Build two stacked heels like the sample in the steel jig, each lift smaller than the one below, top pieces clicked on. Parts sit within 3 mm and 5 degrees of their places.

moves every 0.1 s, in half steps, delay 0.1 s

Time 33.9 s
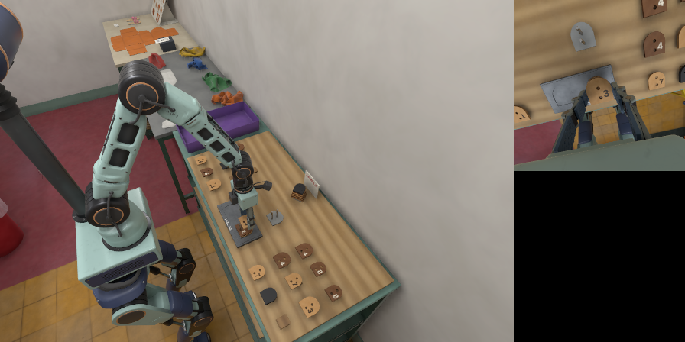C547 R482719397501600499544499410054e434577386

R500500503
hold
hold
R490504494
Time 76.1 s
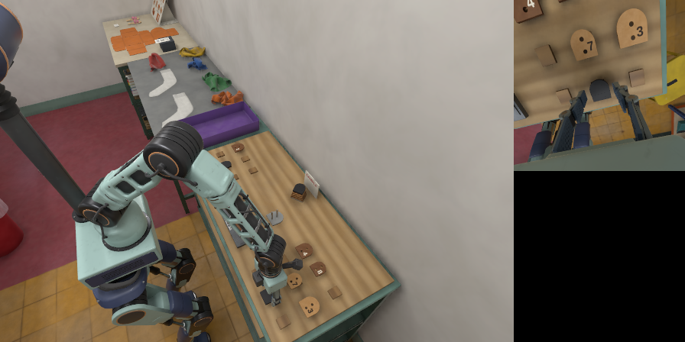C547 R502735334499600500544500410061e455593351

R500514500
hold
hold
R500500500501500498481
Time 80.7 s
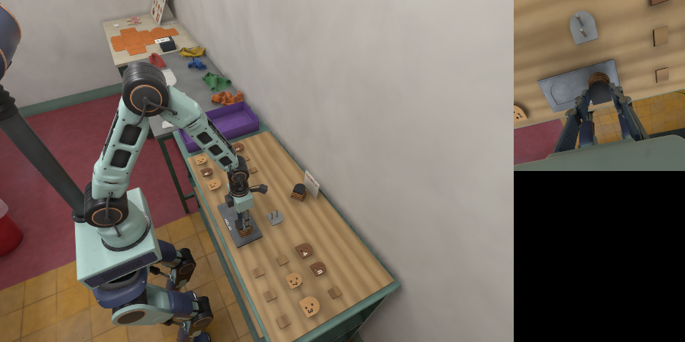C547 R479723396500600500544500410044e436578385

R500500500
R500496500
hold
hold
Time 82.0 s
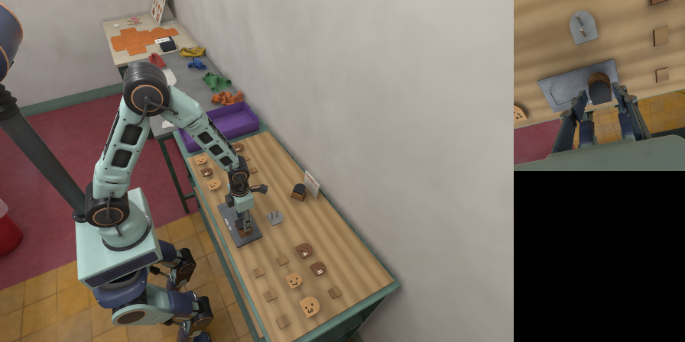C547 R479723397500600500544500410064e435577385

R532484515
R560492529
R576500538
R583502541
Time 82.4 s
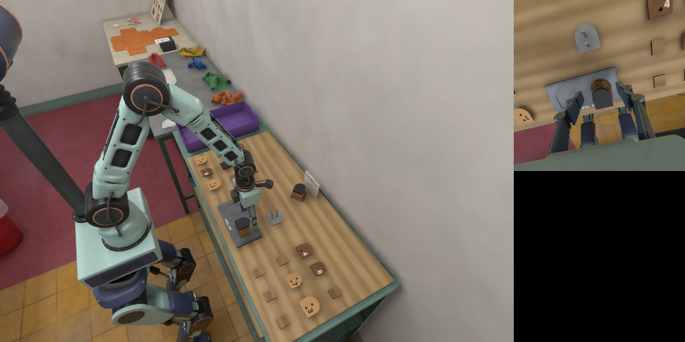C547 R488720401500600500544500410075e439581388

R580502539500498497500
R573504535
R560508529
R547514522
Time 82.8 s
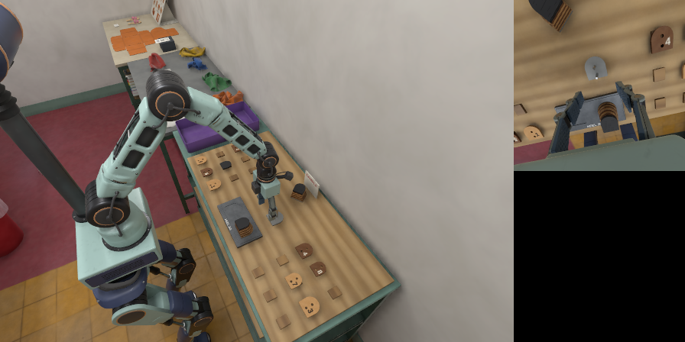C547 R504721409500600499545499410075e447589392

R528514514
R513512506
hold
R500502500
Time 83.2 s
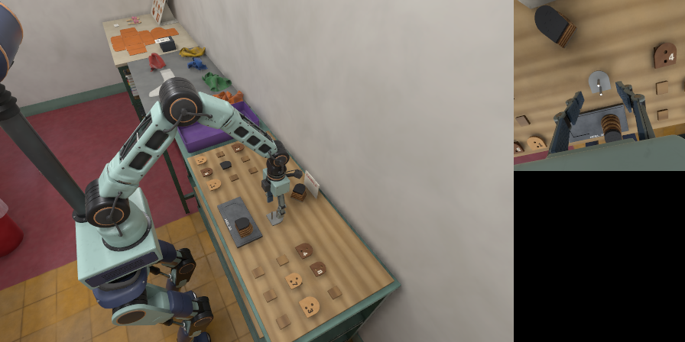C547 R510723412500600500545499410075e450592394

hold
hold
R500510500
R500524500
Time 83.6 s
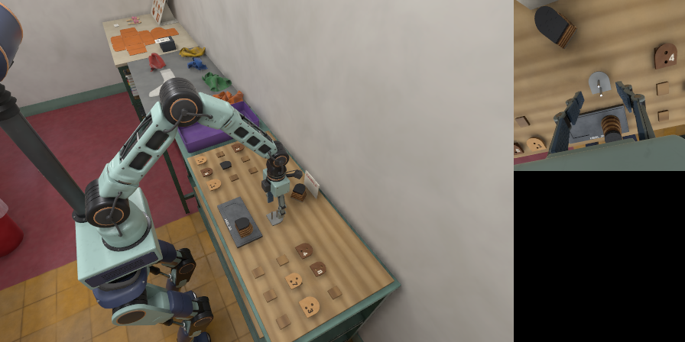C547 R510724412501600500545499410075e450592394

R500542500
R500552500500502500500
R498550499
R500540500
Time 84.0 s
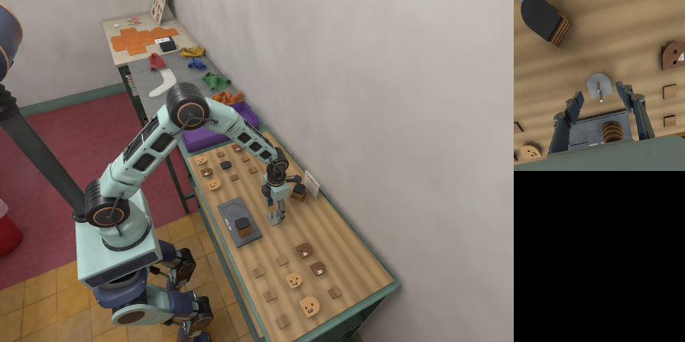C547 R510733412500600500544500410075e455598395

R500526500
R500518500
hold
hold
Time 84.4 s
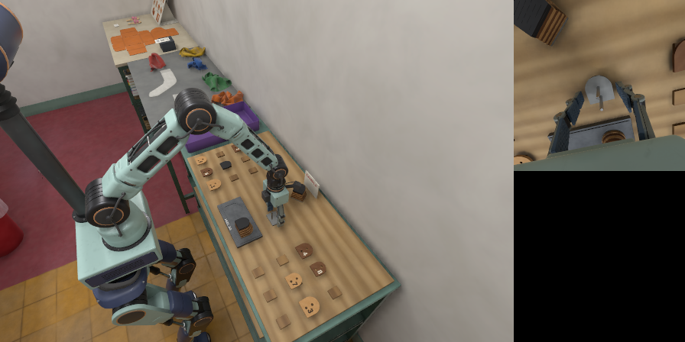C547 R510739412500600500544500410075e457601396

R500500500500500500472
hold
hold
hold
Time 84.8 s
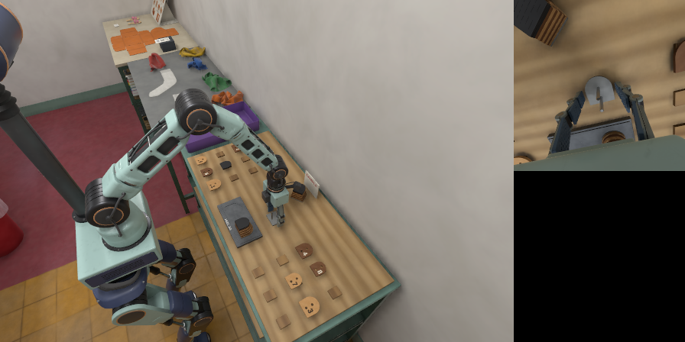C547 R510739412500600500544500410060e457601396

hold
hold
R500498500
R500488500
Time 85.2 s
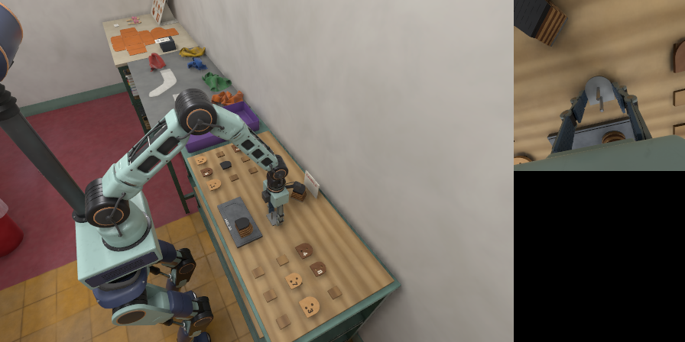C547 R510739412500600500544500410058e457601396

R494478500
R471470506
R443472514
R423482518
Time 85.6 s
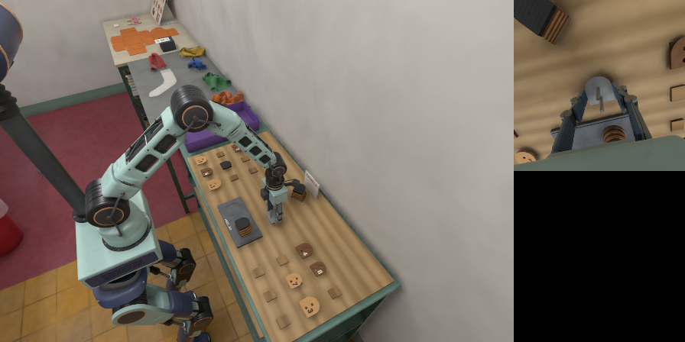C547 R505734413501600500544500410058e451594396

R412492519
R405498520
R406498522
R413500520
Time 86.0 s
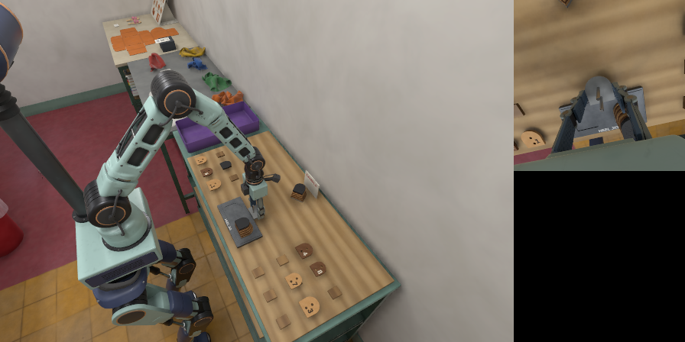C547 R485732417501600500544499410058e441587400

R422500516
R436502513
R451502510
R469506508
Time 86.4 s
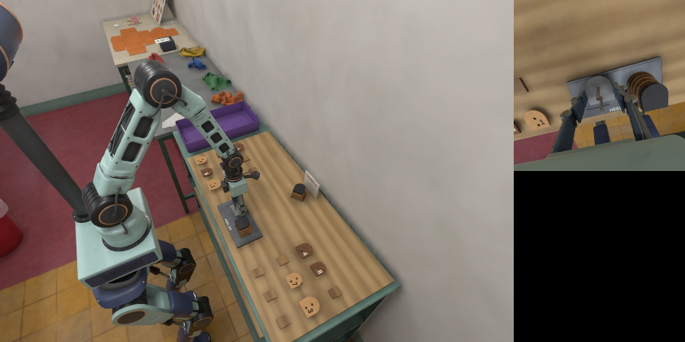C547 R469733420501600500544499410058e435584402

R485508505
hold
hold
hold
